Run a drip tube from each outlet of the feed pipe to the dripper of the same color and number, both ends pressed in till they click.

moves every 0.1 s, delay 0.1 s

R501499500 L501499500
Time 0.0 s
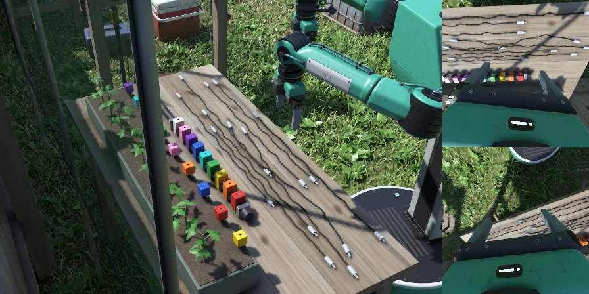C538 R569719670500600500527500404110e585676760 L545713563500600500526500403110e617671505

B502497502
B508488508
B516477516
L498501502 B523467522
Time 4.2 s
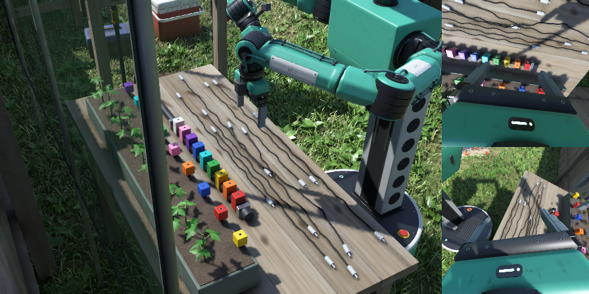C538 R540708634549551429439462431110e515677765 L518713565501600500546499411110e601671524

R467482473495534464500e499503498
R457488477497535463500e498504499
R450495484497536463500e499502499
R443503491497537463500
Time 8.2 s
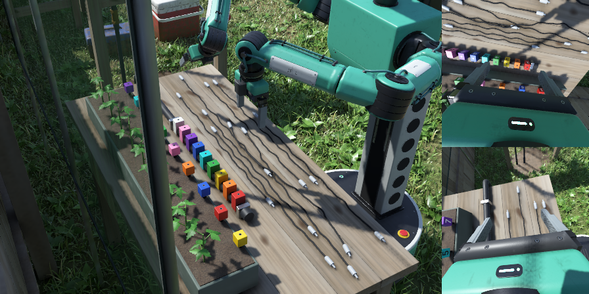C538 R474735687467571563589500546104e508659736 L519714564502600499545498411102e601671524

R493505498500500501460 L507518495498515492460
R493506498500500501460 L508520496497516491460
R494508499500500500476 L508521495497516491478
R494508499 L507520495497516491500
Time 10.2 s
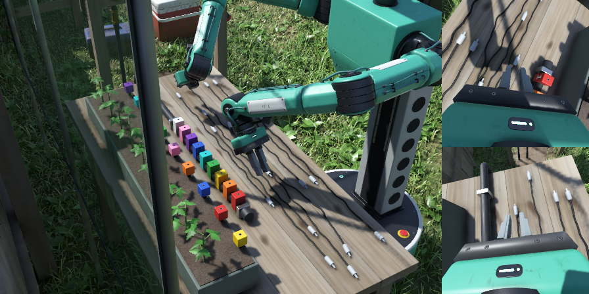C538 R460761687468571563589500546019e502675729 L529760553537578449426491433019e583678538

R498518503 L504520495498515492500
R498516503e498515500 L503518496498512494500
R499512503e498519503 L503513497498508496500
R500506502e499513502 L502507498
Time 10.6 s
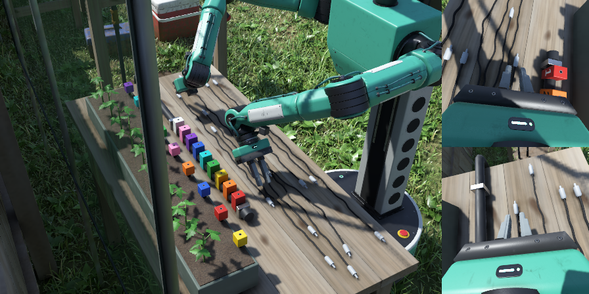C538 R459769688467571563589500546019e501681729 L530769551533572439413499452019e580683541

L501502499500501499500
hold
R502499499
hold
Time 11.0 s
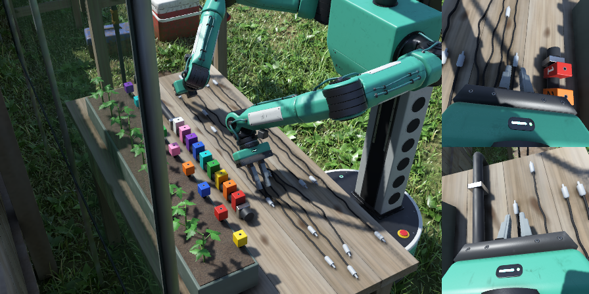C538 R458771689467571563589500546019e500684730 L530771551533570437411500455019e579684541

hold
L502498500
L503498500
hold
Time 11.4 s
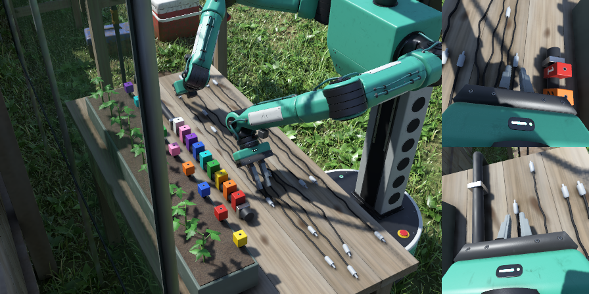C538 R458771689467571563589500546019e500684730 L530771551533570437411500455019e580684541

hold
hold
R499501504 L504502491
R497502509 L508506483500499501500
R497503510 L509509483
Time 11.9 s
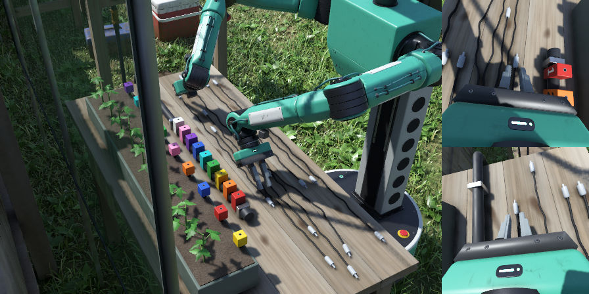C538 R458771689467571563589500546019e501684730 L531771549532570437411500455019e580684540

R497504510 L508510487
R495506511 L505509491e501505498
R494508511 L502507495e498502502
R496509508 Le498503502
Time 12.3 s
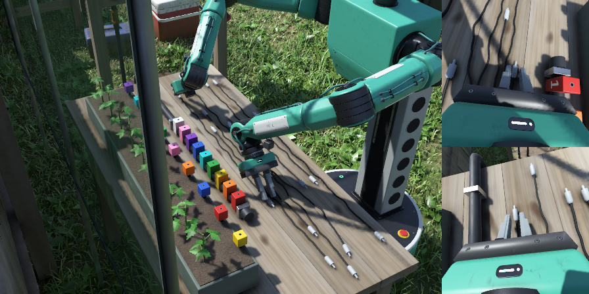C538 R456774694467571563589500546019e501685733 L534775543533571437411500454019e583686537

R499509505e500512503 L500501499
R501506502e500513503 L501502499
R501504501e500511502 L501504500
R501502500 L501503500
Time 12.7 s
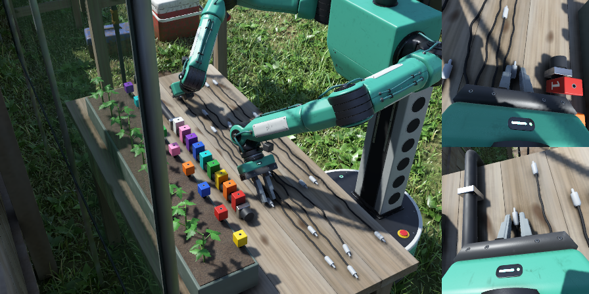C538 R455778697467571563589500546019e501689735 L533777542533571437411500454019e583687537

hold
hold
hold
R501499499500500500481 L501499500500500500481
hold
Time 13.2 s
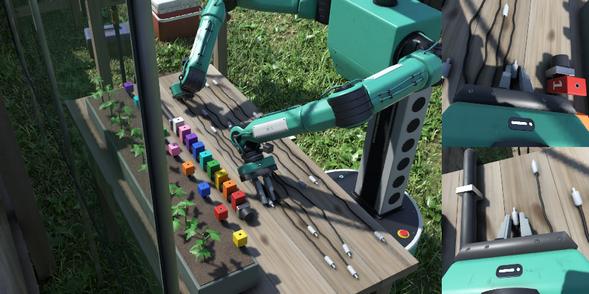C538 R455779697467571563589500546019e501691736 L533778542533571437411500454019e583687537

R501499500
hold
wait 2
R501490500 L501492500
R500478500499500501500 L500483501501500501500
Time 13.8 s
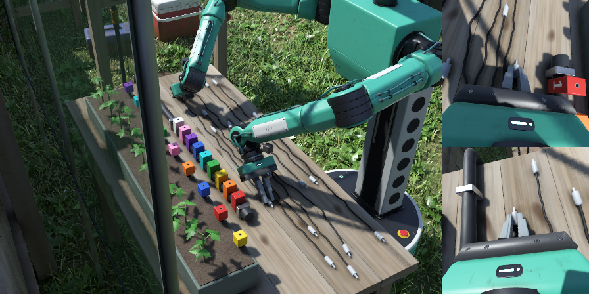C538 R455779697467571563589500546011e501691736 L533778542533571437411500454011e583687537

R498463499495503501500 L496472503503498504500
R496452499491506501500 L493463503505496508500
R493447498487508502500e507479519 L489459504507494511500e512477492
R490448497486508502500e507480516 L486460505508493512500
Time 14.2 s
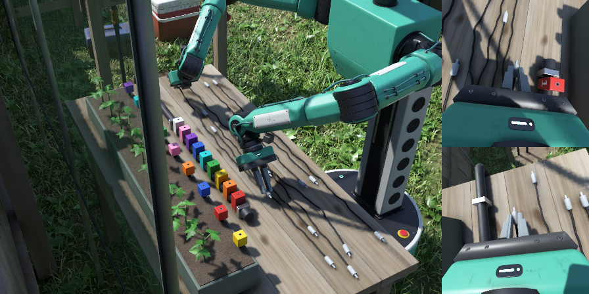C538 R453762696470576557591506541011e504682744 L530765544529577443413495450011e588678534

R487448496486508502500e507483514 L482460506508493512500
R485449495485509502500e506485510 L479460507508493512500
R483450494485509502500 L475459507508493512500
R481451492485509502500 L472458507508493512500
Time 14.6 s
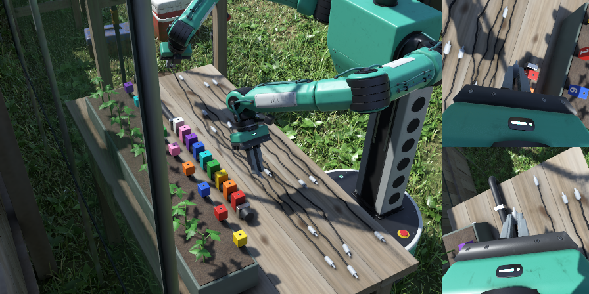C538 R447742695473585545595516528011e507676749 L523749547521586454420488441011e591671532

R480455489485509502500 L468459507508493513500
R480458485485509502500 L464460508508493513500e493490510
R483463480485509503500 L462463509508493513500e489493513
R488469474484509503500 L460465510508493513500e486495516
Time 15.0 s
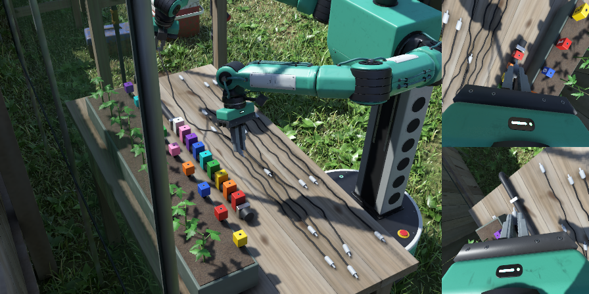C538 R438722690476593528597523509011e508671749 L508731550508594468430482431011e590666534

R496476466484509503500 L458468513509493513500e483498519
R504482457484509502500 L456471518509493514500e480500522
R513490451484509502500e496498483 L456477523508493514500e478503524
R519496449484509502500e496500486 L457482528508493514500e477505526
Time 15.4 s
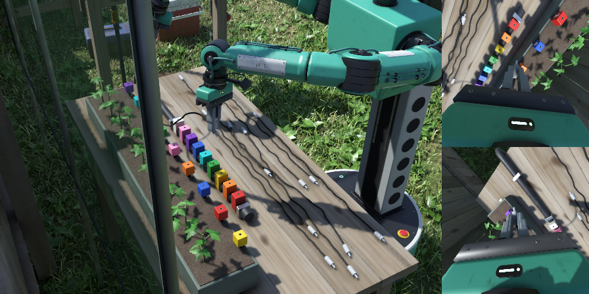C538 R434711676474596508596527489011e506669743 L489717557493598481442480421011e584664542

R524501450484509502500e496504490 L458487534508493514500e477506528
R527506454484509502500e496508493 L461491538508493514500e479506527
R528510460484509502500e497510498 L463495542508493514500
R528513466484509502500e498512503 L465498544509493513500
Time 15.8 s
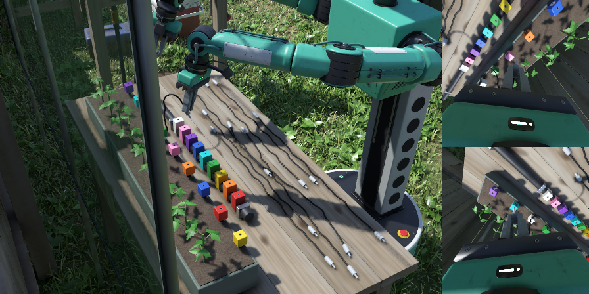C538 R445713651470594487591525467011e505671740 L468711574472596493457481412011e573666556

R528516474484509502500e499514508 L467501545509493513500
R527519481484509502500e500515511 L468504546508493514500
R525523488485509502500 L469508546508493514500
R523526492485509502500 L470511545508493513500
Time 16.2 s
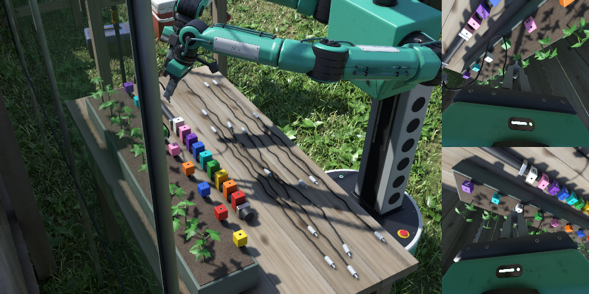C538 R455720641464589472585519451011e505675744 L455711592457590501468486406011e568669565

R520533495484509502500 L472515543508493513500
R516540497484509502500 L474522542508493513500
R507545496485508502500e501528510 L479529534508494513500e491522517
R499547493487508502500e499529502 L484534525508494512500
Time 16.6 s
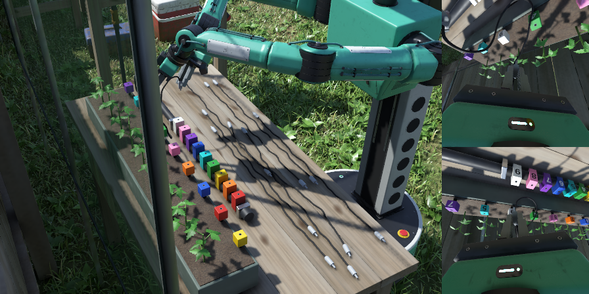C538 R463734639456579457577509436011e507686752 L442718612440580506481493402011e563677575

R495541492491506502500 L491535514505496509500
R493531493495503501500 L497531507503498505500
R494520496 L501523503
R496511497 L502515501
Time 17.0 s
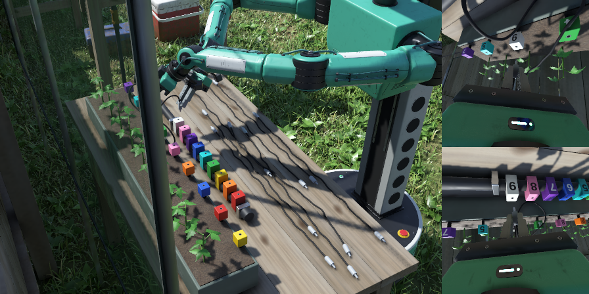C538 R461753636450571451571501429011e506697752 L436733619430571508488500401011e561685578

R499504498 L503506500
hold
L502499500
R501498500
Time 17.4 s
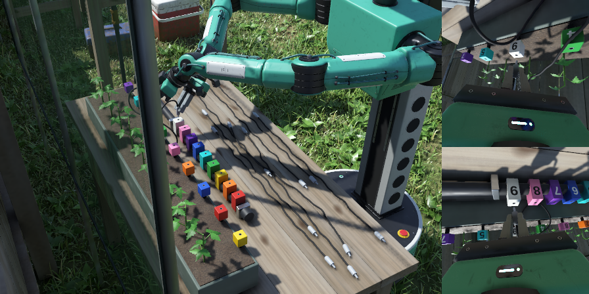C538 R459756635450571450570500429011e506699751 L436737620430571509488500401011e561688578

hold
hold
L503499499
hold
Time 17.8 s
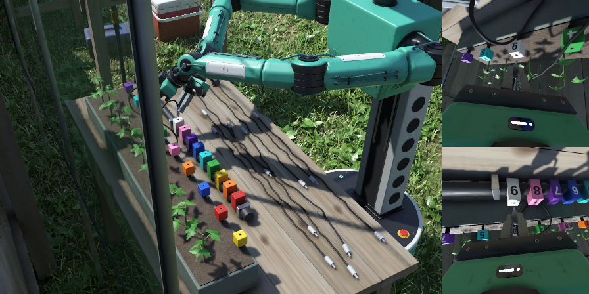C538 R459756635450571451571500429011e506698751 L436737620430571509488500401011e561688578

hold
hold
R502501499499500500500 L502501501501500501500
R502504498 L502504501
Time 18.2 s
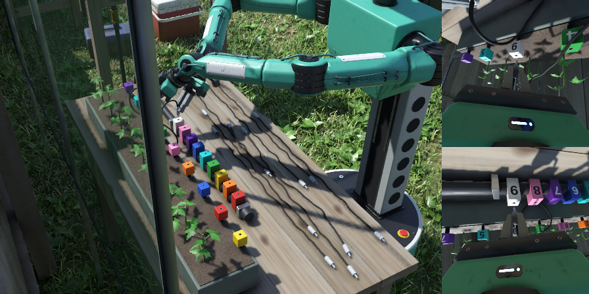C538 R459756635450571450571500429011e506698751 L436737620430571509488500401011e561688578

R501505499499500501500 L501506500501500500500
R501504499 L501505500
R501504500500500500500 L502504501
R501504500e498498495 L502503500
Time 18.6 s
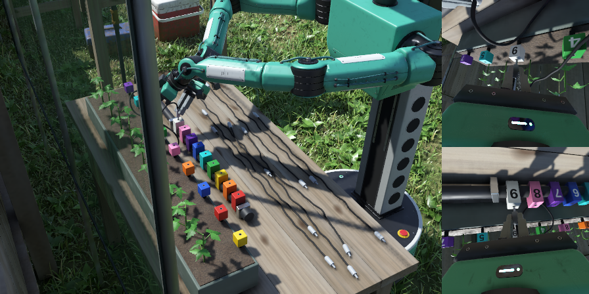C538 R459758635450570449571500429011e506700751 L436740620430571510488502401011e561690578

R502507499501500499500e498500495 L502507499500500499500e499505506
R502511499502500498500e498504493 L502511499500500498500
R501517499503500498500e498506493 L502517499499500496500
R501523499503500497500e497506490 L501522499499500495500
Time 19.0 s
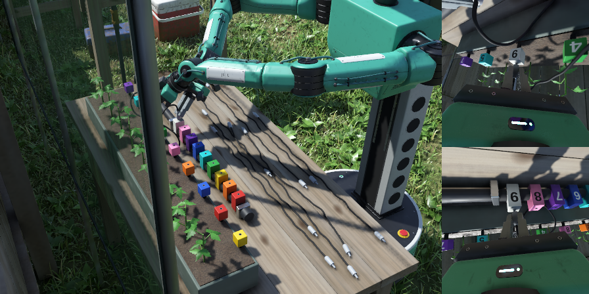C538 R459761635450571450570500429011e506700750 L436742620430571510488502401011e560690579

R500525499503500496500e497505490 L501524499500500495500
R500524499e498506493 L501523499500500495500
R501524499e498507492 L501524499
Re498505493
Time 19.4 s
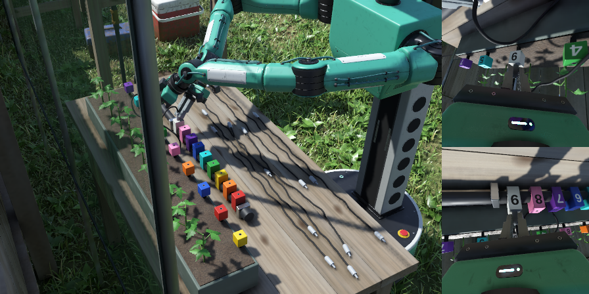C538 R459762635449570450570500429011e505701748 L436743620430571510488502401011e560693581

R501517500503499497500 L502517499500500496500
R501510500501499498500 L502509499500500497500
R502503500500500499500 L502502499499500498500
R502497500500500500500 L503497499499500500500
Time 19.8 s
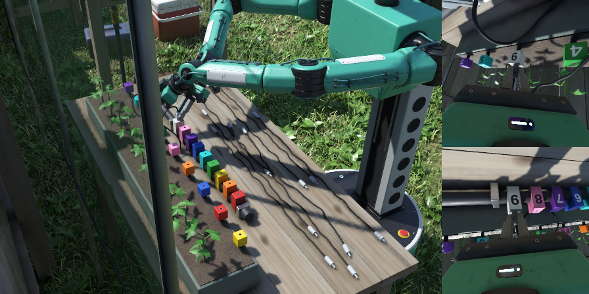C538 R459762635450570450570500429011e505701749 L436743620430570510488502401011e560693580

R502496500 L503496499
hold
hold
R502496500500500501510 L503496499500499501510
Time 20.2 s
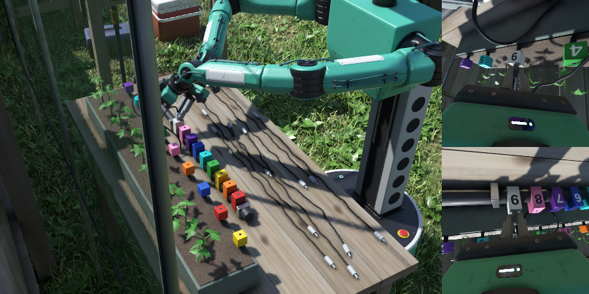C538 R459762635450571450570500429011e506701750 L436743620430571510488502401011e561691578

R502496500499500501508 L503496499500499501508
hold
R503500500500500500500
hold
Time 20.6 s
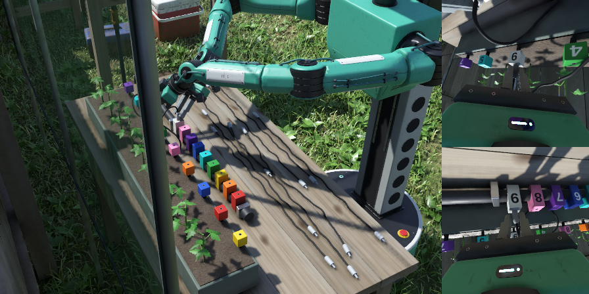C538 R459761635450570449570499429019e506701751 L436743620430570510488502401011e561691578

hold
R501499500
hold
R504497504 L507499499
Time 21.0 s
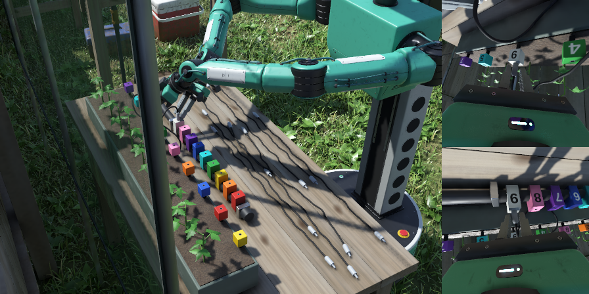C538 R459761635450570449571499429019e506700750 L437742620429570509488502401019e561690578

R512492511 L517495498
R520481516502499500500 L530490494499501499500e511482472
R525468520505497500500 L543487490497503496500e517475464
R525465518509495499500 L551487485496504493500e520475462
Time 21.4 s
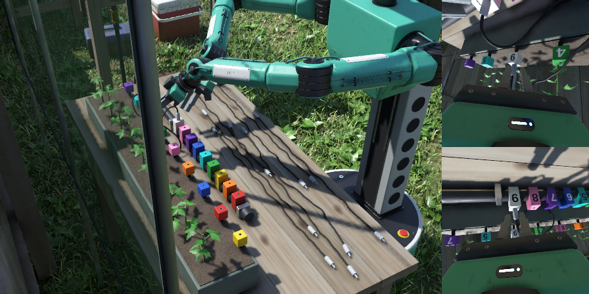C538 R466753641451572451572502431019e509696758 L448739617431572509487500401019e566682565

R523469513512493498500 L553490482494505490500e522477465
R520476508514492498500 L553493479492507488500e521480470
R518483506515491498500 L553495477492507487500e521483472
R517488503515491498500 L552497475492507487500e522484474
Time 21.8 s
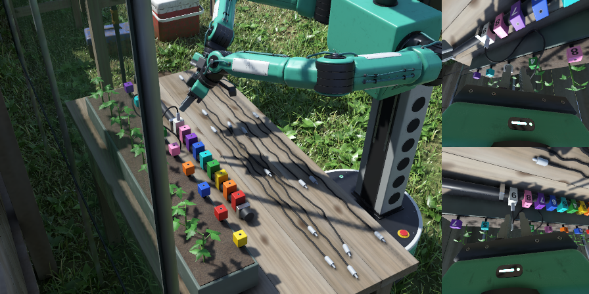C538 R474743646457581459579511439019e510689759 L468736609442581507479493403019e573674553

R516491501515492498500 L552498473492507487500
R515495499515492498500 L551499471492507487500
R515497498515491498500 L550500468492507487500e523490478
R514499497515491498500 L549501466492507487500e523490480
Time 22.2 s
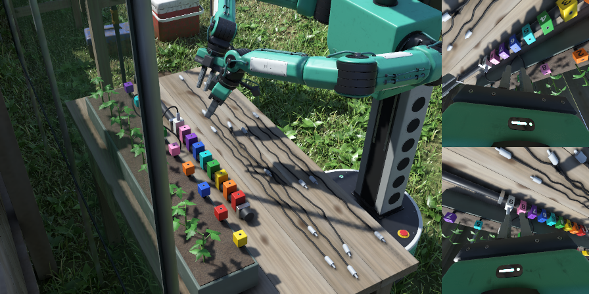C538 R481740646465590473586520454019e507683753 L490736597458591501467486407019e584667541

R513500496515491498500 L547502465492507487500e523492481
R512500495515491498500 L546504463492507487500e523494482
R511502494515492498500 L544505461491507487500
R510503493515492499500 L542505459491507487500
